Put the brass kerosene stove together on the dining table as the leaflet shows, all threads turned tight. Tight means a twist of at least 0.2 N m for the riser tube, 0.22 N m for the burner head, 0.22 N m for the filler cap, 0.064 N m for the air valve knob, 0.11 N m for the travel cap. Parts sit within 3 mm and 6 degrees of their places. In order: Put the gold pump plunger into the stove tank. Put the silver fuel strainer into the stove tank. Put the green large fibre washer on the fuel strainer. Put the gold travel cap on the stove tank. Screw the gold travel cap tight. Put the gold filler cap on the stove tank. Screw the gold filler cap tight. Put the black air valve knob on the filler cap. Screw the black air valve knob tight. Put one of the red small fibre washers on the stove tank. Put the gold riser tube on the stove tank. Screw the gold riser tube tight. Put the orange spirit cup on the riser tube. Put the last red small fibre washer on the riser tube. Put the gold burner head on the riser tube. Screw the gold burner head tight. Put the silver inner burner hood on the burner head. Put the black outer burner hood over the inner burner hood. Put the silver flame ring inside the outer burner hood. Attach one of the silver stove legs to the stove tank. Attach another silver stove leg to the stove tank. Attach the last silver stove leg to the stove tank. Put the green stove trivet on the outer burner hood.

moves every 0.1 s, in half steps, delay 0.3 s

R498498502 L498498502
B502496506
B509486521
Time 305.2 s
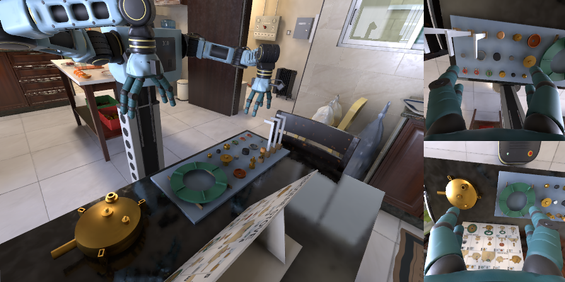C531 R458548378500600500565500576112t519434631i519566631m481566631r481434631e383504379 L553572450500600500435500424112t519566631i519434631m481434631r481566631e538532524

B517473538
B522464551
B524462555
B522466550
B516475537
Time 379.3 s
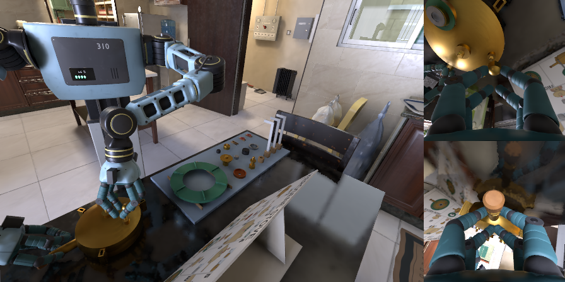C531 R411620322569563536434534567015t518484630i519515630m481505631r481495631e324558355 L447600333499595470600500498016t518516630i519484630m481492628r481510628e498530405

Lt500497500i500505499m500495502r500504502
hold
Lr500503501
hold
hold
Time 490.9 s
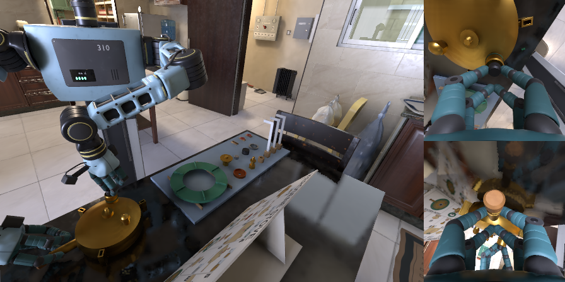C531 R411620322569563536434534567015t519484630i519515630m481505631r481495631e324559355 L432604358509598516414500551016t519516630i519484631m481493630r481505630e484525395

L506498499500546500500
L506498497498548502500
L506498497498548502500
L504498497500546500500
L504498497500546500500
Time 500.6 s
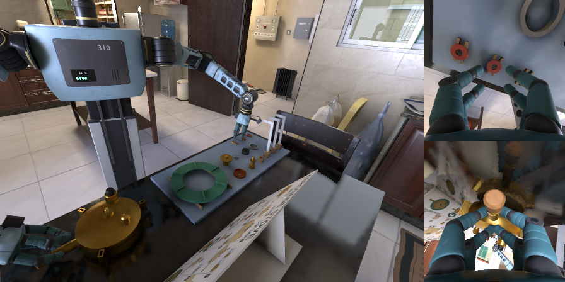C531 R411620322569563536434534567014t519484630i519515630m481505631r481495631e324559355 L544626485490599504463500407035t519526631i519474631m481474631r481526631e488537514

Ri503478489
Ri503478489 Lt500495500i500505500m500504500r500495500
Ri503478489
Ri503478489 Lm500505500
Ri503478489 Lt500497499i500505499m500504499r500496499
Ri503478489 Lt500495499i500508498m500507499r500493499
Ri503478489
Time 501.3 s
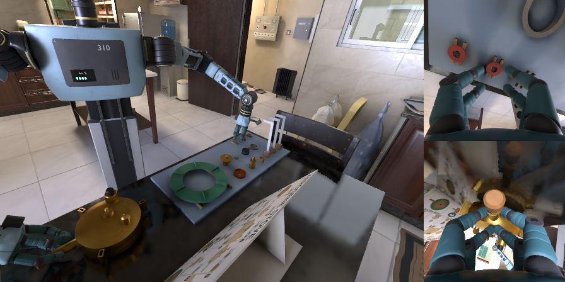C531 R411620322569563536434534567014t519484630i519515630m481505631r481495631e324559355 L544627485491599504463500407030t519523631i519477631m481476631r481523631e488538513

Ri503478489 L500502500t500496499m500505499r500495499
Ri503478489 Lt500496499i500505499m500504499r500497499
Ri504478489 Lt500496499r500497499
Ri504478489
Ri504478489 Li500505499
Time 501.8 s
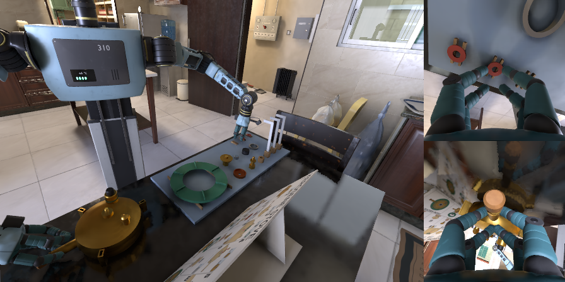C531 R411620322569563536434534567014t519484630i519515630m481505631r481495631e324559355 L544627485491599504463500407021t519519630i519482630m481484630r481516630e488538513

Ri504478489
Ri504478489
Ri504478489
Ri504478489
Ri504478489 L500496502e496506501
Ri504478489 L500492502
Ri504478489 L498482502
Ri504478489 L496472501
Ri504478489 L488456486500498500500
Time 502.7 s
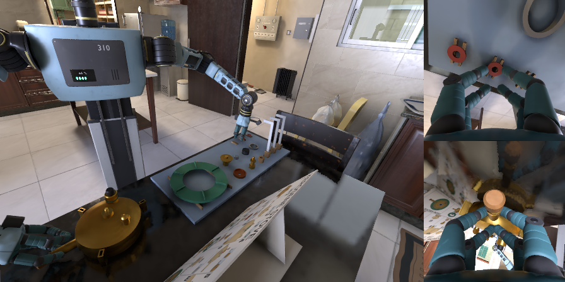C531 R411620322569563536434534567014t519484630i519515630m481505631r481495631e324559355 L544627485491599504463500407020t519519630i519482631m481486629r481513629e488538513

Ri504478489 L479442465t500496499i500506498
Ri504478489 L463438435500494500500e489486510
Ri504478489 L447442410500492500500e495492505
Ri504478489 L437452394500488500500e502498500
Ri504478489 L430460389498486502500e513500492
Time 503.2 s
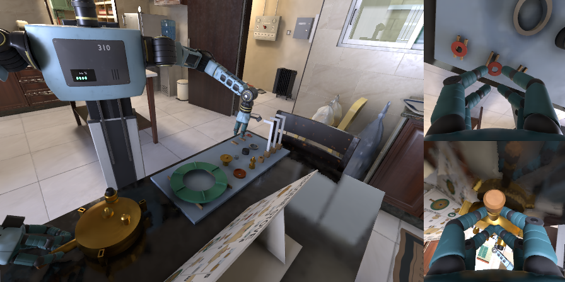C531 R411620322569563536434534567014t519484630i519515630m481505631r481495631e324559355 L543621483491599504464500407020t519519630i519482631m481486629r481513629e486536515

Ri504478489 L427466385498484502500e522500487
Ri504478489 L425470385498484502500e531504479
Ri504478489 L425474383498484500500e541506472
Ri504478489 L423476383498484500500e548508465
Ri504478489 L421478384498482500500e556506456
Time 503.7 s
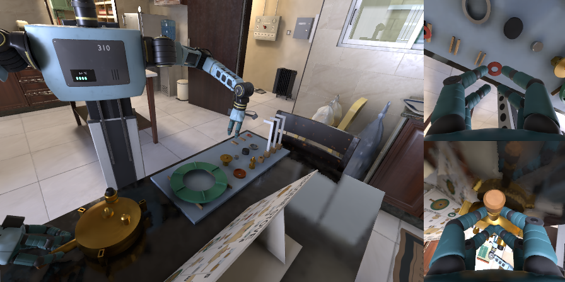C531 R411620322569563536434534567014t519484630i519515630m481505631r481495631e324559355 L531611462491600503472501404020t519518630i519482631m481486629r481513629e487534515

Ri504478489 L421478386498480500500e569490444
Ri504478489 L420480386498480500500e581474428
Ri504478489 L418480386498480502500e589460411
Ri504478489 L416482387498480502500
Ri504478489 L414482389498480502500
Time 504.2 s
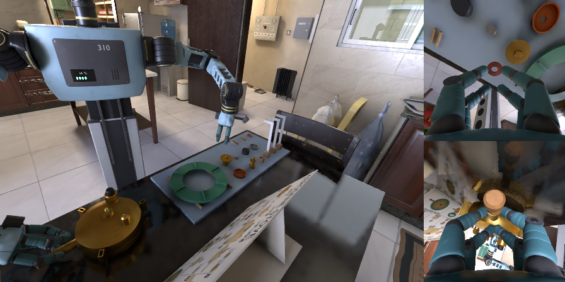C531 R411620322569563536434534567014t519484630i519515630m481505631r481495631e324559355 L515606437491600502484501401020t519518630i519482631m481486629r481513629e498535507

Ri504478489 L412482391498480502500
Ri504478489 L410480391498478500500
Ri504478489 L408480392498478500500
Ri504478489e500500500 L408482392498478500500e531472346
Ri504478489 L406482394498480502500e515476344
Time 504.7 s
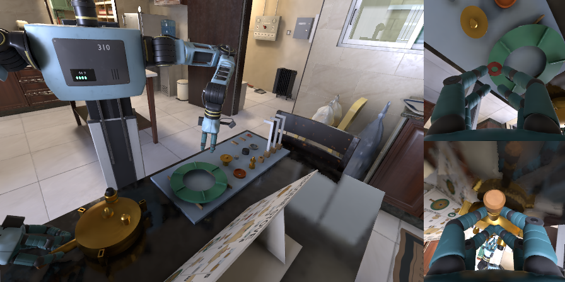C531 R411620322569563536434534567014t519484630i519515630m481505631r481495631e324559355 L498602413491600501498501400020t519518630i519482631m481486629r481513629e515527485

Ri505478489 L405482396498480502500e499478345
Ri505478489 L403482396496480503500
Ri505478489 L401482397496480503500
Ri505478489 L401484399496480503500
Ri505478489 L399484399498482502500
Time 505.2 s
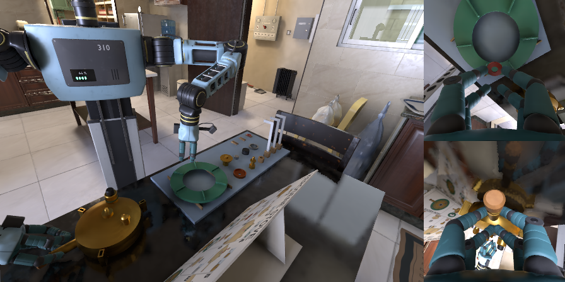C531 R411620322569563536434534567014t519484630i519515630m481505631r481495631e324559355 L480598390491600500514501401020t519518630i519482631m481486629r481513629e522520453

Rt499512495i505478489 L399486399498482502500
Ri505478489 L397488401498482500500e427494379
Ri505478489 L395490401496484501500
Ri505478489 L396494403496484501500
Ri505478489 L396500403496486503500
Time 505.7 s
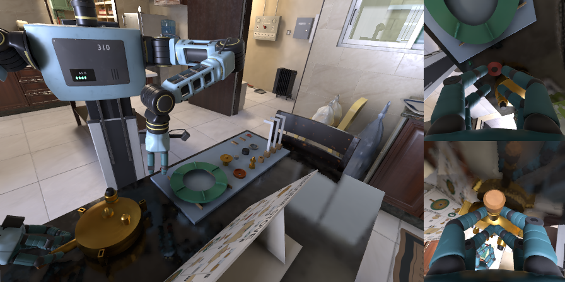C531 R411620322569563536434534567014t518484630i519515630m481505631r481495631e324559355 L460595368491600499527501404020t519518630i519482631m481486629r481513629e514518423

Ri505478489 L398510407496486503500
Ri505478489 L410526422
Ri505478489 L429544441496494501500
Ri504478489 L457548464
Ri504478489 L479542483
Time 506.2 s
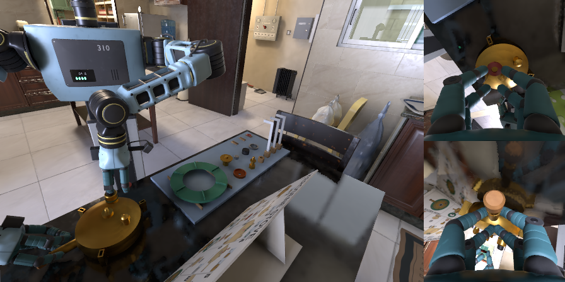C531 R411620322569563536434534567014t518484630i519515630m481505631r481495631e323559355 L438595347491600498537501407020t519518630i519482631m481486629r481513629e495520401

Ri504478489 L493526495
Ri504478489
Ri504478489 L500504502
Ri504478489 Lt500497500i500507498
Ri504478489
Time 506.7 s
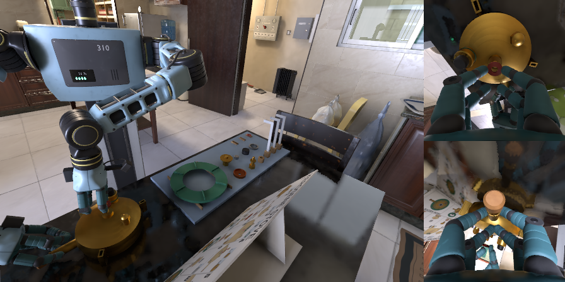C531 R411620322569563536434534567015t518484630i519515630m481505631r481495631e323559355 L429603339491600497540500408020t519518630i519482631m481486629r481513629e484526395

Ri504478489
Ri504478489
Ri504478489
Ri504478489 L503498504
Ri504478489
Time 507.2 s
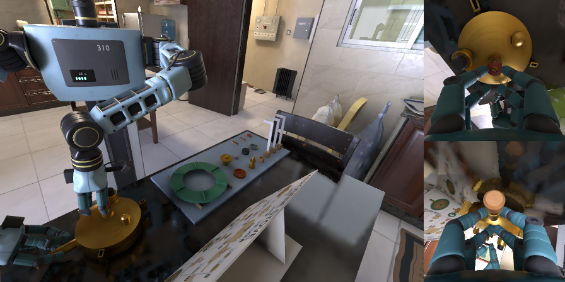C531 R411620322569563536434534567015t518484630i519515630m481505631r481495631e323559355 L429604339491599496540500408020t519519631i519483631m481486629r481513629e484526395

Ri504478489
Ri504478489
Ri504478489
Ri504478489
Ri504478489
Ri503478489
Ri503478489
Ri503478489
Ri503478489
Ri503478489
Ri503478489
Ri503478489
Ri503478489
Ri503478489
Ri503478489 L501502504
Ri503478489 L498504502502500500500
Ri503478489 L498506502
Ri503478489 L498508502
Ri503478489 L500510502
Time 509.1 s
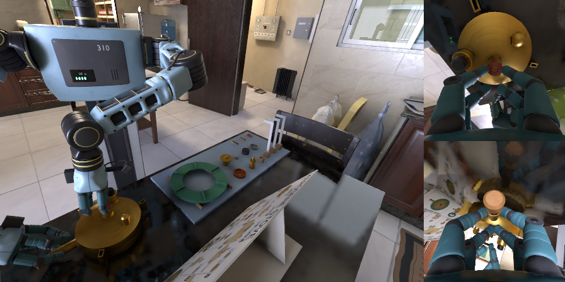C531 R411620322569563536434534567015t518484630i519515630m481505631r481495631e323559355 L429604339491599496540500408020t519519631i519483631m481486629r481513629e484526395

Ri503478489 L503512504
Ri503478489 L503512504
Ri503478489 L501512504
Rt501512496i502478489 L500510502
Ri502478489 L500508502
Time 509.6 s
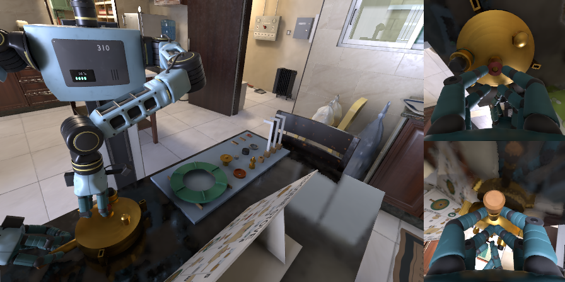C531 R411620322569563536434534567015t518484630i519515630m481505631r481495631e323559355 L429606339491600497540501408020t519519631i519483631m481486629r481513629e483527394

Ri502478489
Ri502478489
Ri502478489
Ri502478489
Ri502478489 L501498504i500504499
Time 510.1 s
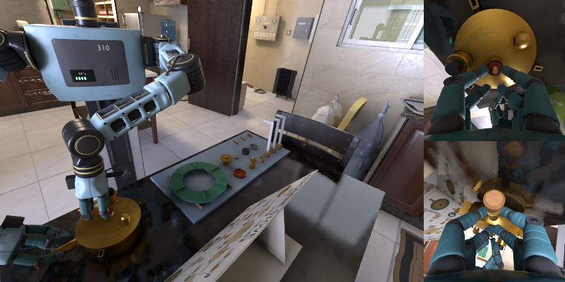C531 R411620322569563536434534567015t519484630i519514630m481505631r481495631e323559355 L429608339491600497540501408020t519519631i519483631m481486629r481513629e483528394

Ri502478489 Lt500499500i500502500
Ri502478489 Lt500501500i500499500m500499500r500501500
Ri503478489 Lt500503500i500497500m500497500r500503500
Ri503478489 Lt500503500i500497500m500496500r500504500
Ri503478489
Ri503478489 Li500498500m500496501r500504501
Ri503478489 Lm500496502r500505502
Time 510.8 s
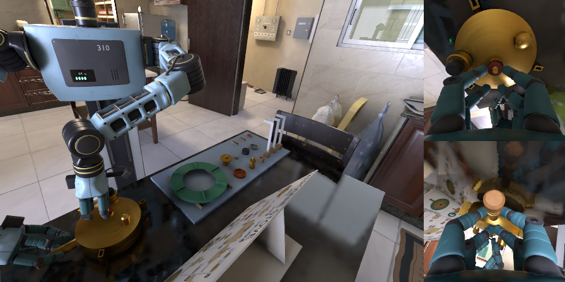C531 R411620322569563536434534567015t519484630i519514630m481505631r481495631e323559355 L429608339491600497540501408023t519521631i519481631m481485629r481514629e483528394

Ri503478489 Lm500496502
Ri503478489 Li500499500m500497501r500504501
Ri503478489
Ri503478489
Ri503478489 Lm500499500
Ri503478489
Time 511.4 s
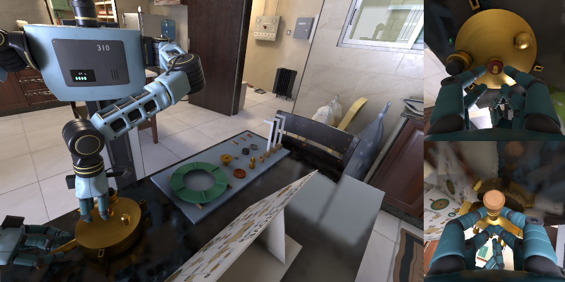C531 R411620322569563536434534567015t519484630i519514630m481505631r481495631e323559355 L429608339491600497540501408028t519523631i519478631m481479631r481521631e483528394

Ri503478489
Ri503478489 L502492502
Ri503478489 L503480504
Ri503478489 L514464510t500503500i500496500m500496500r500504500
Ri503478489 L538448527
Ri503478489 L571444547498496500500t500503500m500497500
Ri503478489 L602452569498494502500
Ri503478489 L625464584498492502500e612468591
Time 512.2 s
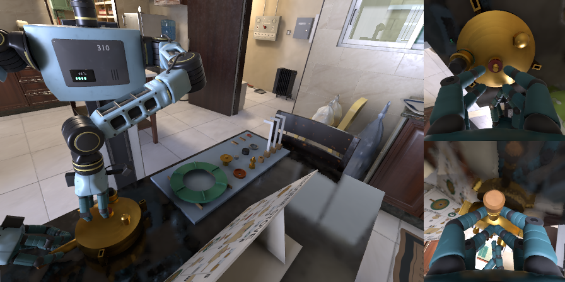C531 R411620322569563536434534567015t519484630i519514630m481505631r481495631e323559355 L429606339491600497540501408030t519523631i519477631m481477631r481523631e484527395

Ri503478489 L634478592500490502500e610472610
Ri503478489 L639486596500488502500e600480621
Ri503478489 L639494598502488502500
Ri503478489 L639496598500488502500
Ri503478489 L639500596500488502500
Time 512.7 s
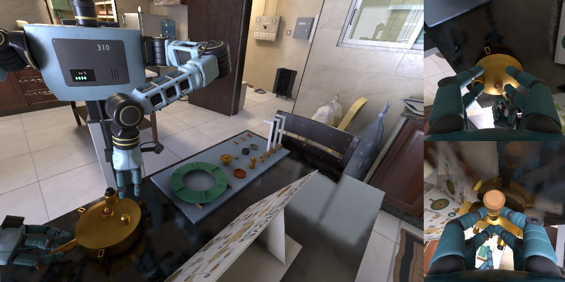C531 R411620322569563536434534567015t519484630i519515630m481505631r481495631e324559355 L450596352490599494544499410036t519526631i519474631m481474631r481526631e504519410

Ri503478489 L641502598500486502500
Ri503478489 L641502596500486502500
Ri503478489 L641504598500486502500
Ri503478489 L639504598500486502500
Ri503478489 L639506598500486502500
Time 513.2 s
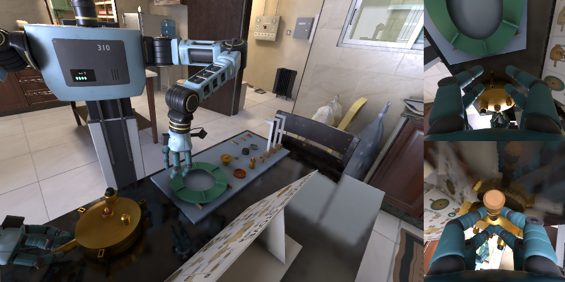C531 R411620322569563536434534567015t519484630i519515630m481505631r481495631e324559355 L479596372489599492552499415036t519526631i519474631m481474631r481526631e520519441

Ri503478489 L639506596500486502500
Ri503478489 L641508596500486500500
Rt499513495i503478489 L641510596500486500500
Ri503478489 L639516598500488500500e473512566
Ri503478489 L639522598500490500500e477514550
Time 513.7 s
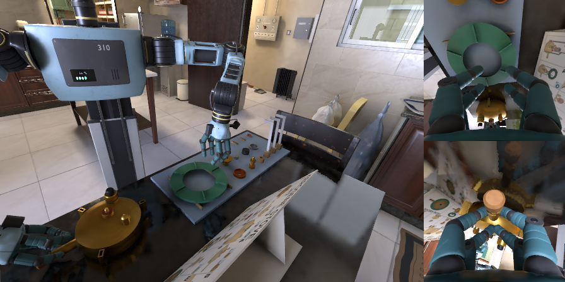C531 R411620322569563536434534567015t519484630i519515630m481505631r481495631e324559355 L508596392487599489560499420036t519526631i519474631m481474631r481526631e520523472

Ri503478489 L630534591500490500500e486514528
Ri503478489 L612548577500492500500
Ri503478489 L583556559
Ri503478489 L549554536
Ri503478489 L523542519502498498500
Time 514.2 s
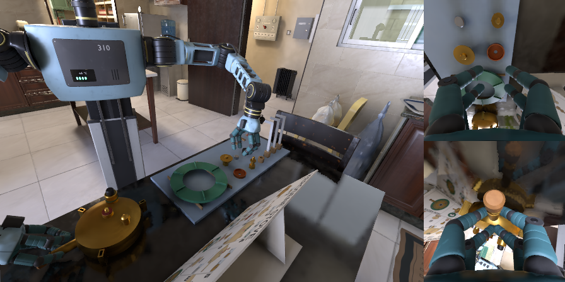C531 R411620322569563536434534568015t518484630i519515630m481505631r481495631e324559355 L537600411487598488567500426036t519526631i519474631m481474631r481526631e515526486

Ri503478489
Ri503478489
Ri503478489
Ri503478489
Ri503478489
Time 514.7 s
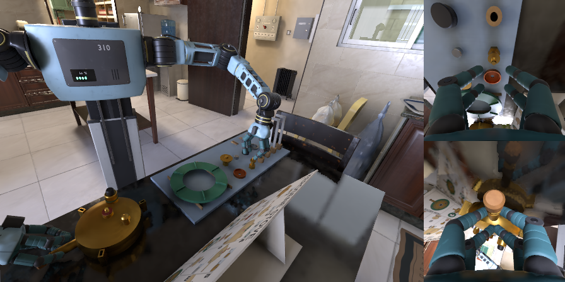C531 R411620322569563536434534568015t518484630i519515630m481505631r481495631e324559355 L548610418487598488569500427036t519526631i519474631m481474631r481526631e516526484

Ri503478489
Ri503478489
Ri503478489
Ri503478489 L496500501
Ri503478489
Ri503478489 L496498501
Ri503478489
Ri503478489
Ri503478489
